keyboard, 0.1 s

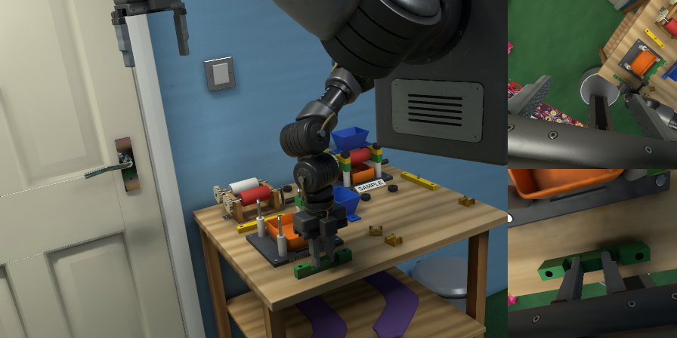R 87 585 976, 0 100 0, 91 0 42, 26. L -189 93 926, 0 100 0, 71 0 70, 110. Base. Camera 611, -4 34 94, 99 12 0

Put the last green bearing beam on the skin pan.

R> r9 q2 x8
